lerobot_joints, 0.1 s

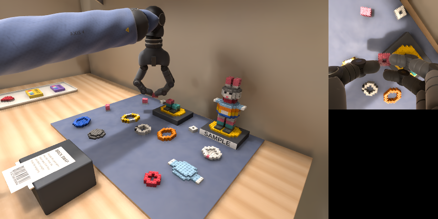R joints 29 -3 -5 72 -1 -99 53, 900 -151 93, 2 1 -100, 69 -72 1, 10, tips 0 -17 158, 15 19 161, -15 11 157. Torso joints 926. Base. Camera 416 -639 356, 67 60 -43, 68 -74 2
{"j1.pos": 29.1, "j2.pos": -2.9, "j3.pos": -4.6, "j4.pos": 71.8, "j5.pos": -1.1, "j6.pos": -99.3, "j7.pos": 52.7, "grip.pos": 7, "thumb_x.pos": 0.0, "thumb_y.pos": -17.5, "thumb_z.pos": 158.4, "index_x.pos": 15.2, "index_y.pos": 19.4, "index_z.pos": 161.1, "middle_x.pos": -15.2, "middle_y.pos": 10.6, "middle_z.pos": 157.3, "t1.pos": 926.0, "forward.pos": 0.0, "left.pos": 0.0, "turn_left.pos": 0.0}

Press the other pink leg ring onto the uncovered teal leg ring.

{"j1.pos": 30.1, "j2.pos": -2.0, "j3.pos": 0.2, "j4.pos": 71.6, "j5.pos": -9.2, "j6.pos": -99.4, "j7.pos": 40.6, "grip.pos": 0, "thumb_x.pos": 0.0, "thumb_y.pos": -12.1, "thumb_z.pos": 154.7, "index_x.pos": 15.2, "index_y.pos": 8.5, "index_z.pos": 156.0, "middle_x.pos": -15.2, "middle_y.pos": 10.4, "middle_z.pos": 157.4, "t1.pos": 926.0, "forward.pos": 0.0, "left.pos": 0.1, "turn_left.pos": 0.0}
